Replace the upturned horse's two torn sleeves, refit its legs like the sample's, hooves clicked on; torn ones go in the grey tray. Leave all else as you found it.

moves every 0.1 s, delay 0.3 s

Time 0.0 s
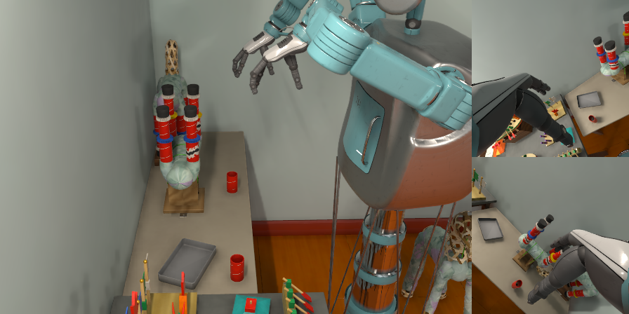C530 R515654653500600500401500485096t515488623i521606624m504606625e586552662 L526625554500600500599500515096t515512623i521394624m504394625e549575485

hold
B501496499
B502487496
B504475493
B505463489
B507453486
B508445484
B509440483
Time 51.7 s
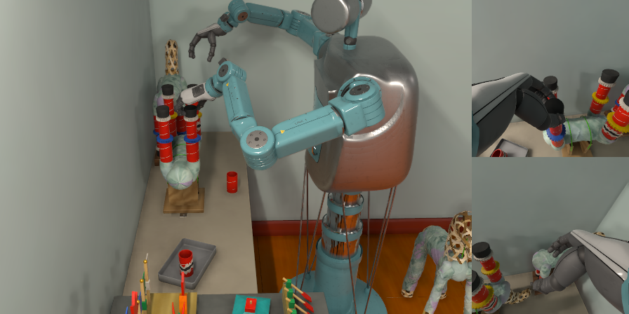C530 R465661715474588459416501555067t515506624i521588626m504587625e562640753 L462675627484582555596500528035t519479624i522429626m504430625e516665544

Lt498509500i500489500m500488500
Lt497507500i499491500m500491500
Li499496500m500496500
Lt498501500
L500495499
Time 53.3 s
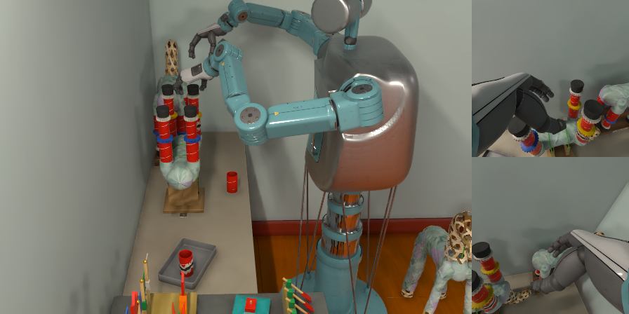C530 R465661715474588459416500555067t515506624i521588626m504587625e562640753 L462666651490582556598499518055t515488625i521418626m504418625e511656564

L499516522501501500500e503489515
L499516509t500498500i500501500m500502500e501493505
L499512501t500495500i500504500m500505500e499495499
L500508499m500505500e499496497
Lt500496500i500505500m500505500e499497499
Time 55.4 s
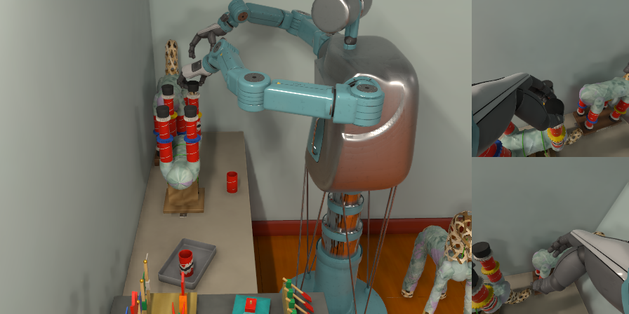C530 R465661715474588459416501555067t515506624i521588626m504587625e562640753 L461671673493582557599500512033t515478624i524430626m505430625e512640579

Le501494500
L500499500
hold
Lt506460484
Lt506461485i496527490m500514495
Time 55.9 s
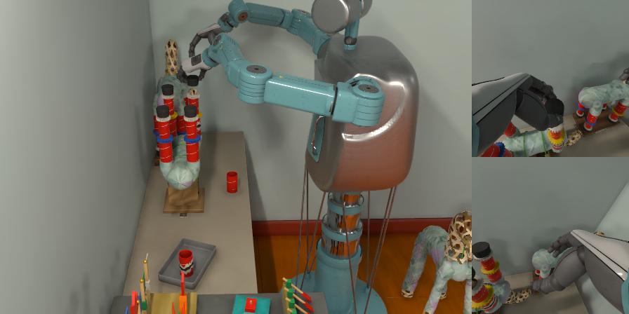C530 R465661715474588459416501555067t515506624i521588626m504587625e562639754 L461666673493582557599500512033t515478624i524430626m505430625e513634579

R500503496 L506498499t505468489i496522492m500511496
R500507490 L514496498t504475493i497518495m499509498
R500515480 L524497496t503479495i498515496m500507498
R501522470 L533501494t502482496i499513497
R500528464 L533516491t501484496i499512497m500505498
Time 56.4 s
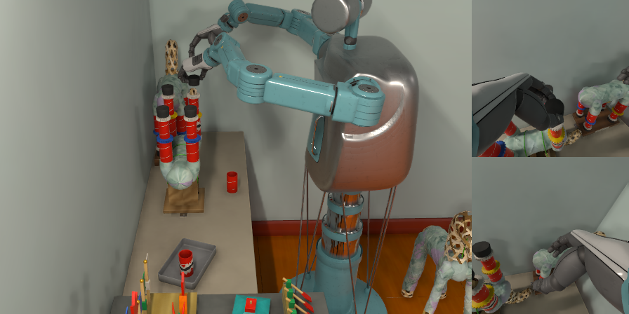C530 R465662714474588459416501555067t515506624i521588626m504587625e562639753 L463666673493582557599500512033t516478624i522429626m505430625e513634579

R500531461 L526533488t501485497i499511498m500504499e496512485
R498533460 L518547487t501486497i499510498
R498533461 L512554487e497537487
R497534462 L508557488t500487498i500510498e500545489
R496536463 L506557487i500509498m501503499e502539490
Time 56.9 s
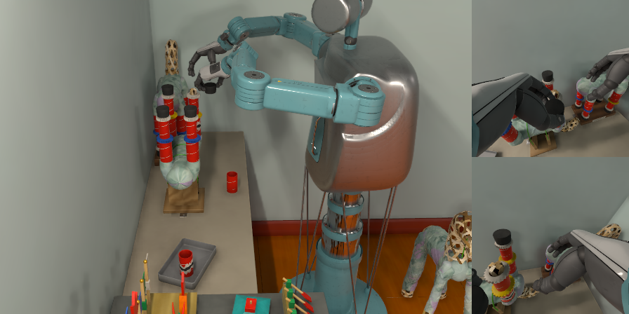C530 R466675697474588459416500555067t515506624i521588626m504587625e555642751 L477674668493582557599500512035t517479624i521429626m504430625e511635572

R493535468500500501500 L505556488t500488498e504533491
R491534474 L504557488e505533492
R492526482 L502557489e507532494
R494519489 L501557488500499500500e509532495
R496510494 L502557488t500488498e510532496
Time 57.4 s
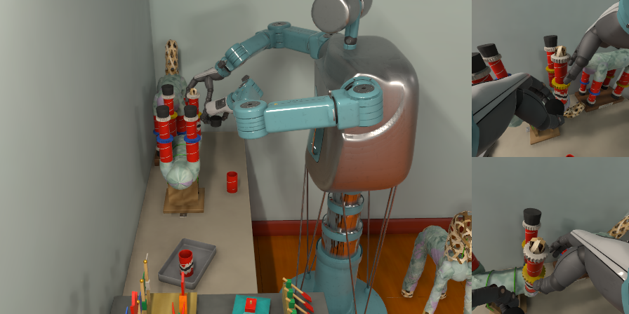C530 R463693678473587459416500555067t515506624i521588626m504587625e542648744 L481704662493582557599500512035t517480625i521429626m504430625e511655565

R498506497t500502500m500498500 L502557489i499508498e512532497
Rt500505500i500496500m500495500 L501557489e514531499
Rt500505500 L501557489e515530501
Rt500505500i500496500m500495500 L502557489e517531503
Rt500504500i500496500m500495500 L502557490e519530506
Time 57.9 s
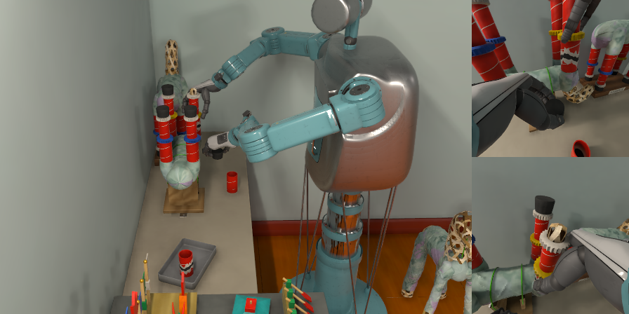C530 R461701674473587459416500555065t515507624i521588626m504586625e536653739 L482734656493582557599500513035t516480625i521429626m505430625e516672563

Rt500504500i500496500m500495500 L501555491e521529510
Rt500504500i500495500m500495500 L501553493e527532512
Rt500504500i500495500m500495500 L501543494e527530511
Rt500499500i500495500m501500500 L501531496e523523510
Ri500494500 L500518498e516514508
